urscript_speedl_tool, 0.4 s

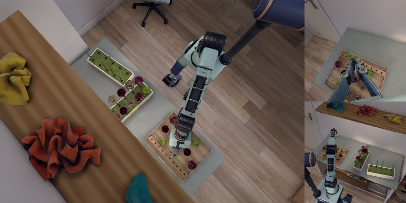R 123 950 -121, -8 81 -57, -99 0 14, 7. Base. Camera 1260, 0 98 18, 100 0 0

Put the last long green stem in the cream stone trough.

speedl(in_tool([-0.048, 0.166, -0.170, -0.13, 0.01, 0.19]), a=5)
rq_move(255)
set_base([0.000, 0.000, 0.000])
